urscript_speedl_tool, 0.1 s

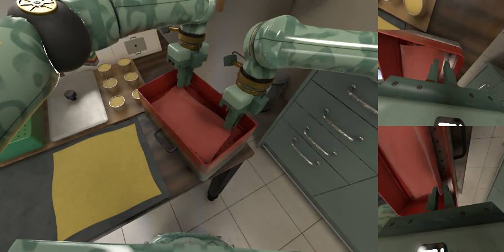R 112 373 251, -15 98 -13, 77 20 61, 14. L -17 373 405, -16 98 -13, 76 21 62, 14. Base. Head 2 57. Camera 1248, 0 84 55, 100 0 0

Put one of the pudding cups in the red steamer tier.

speedl(in_tool([0.008, -0.003, -0.036, -0.09, 0.03, 0.00]), a=5) # right
rq_move(223) # right
speedl(in_tool([-0.008, -0.003, -0.040, 0.00, 0.00, 0.00]), a=5) # left
rq_move(222) # left
set_base([0.000, 0.000, 0.00])
set_head([0.00, 0.00])
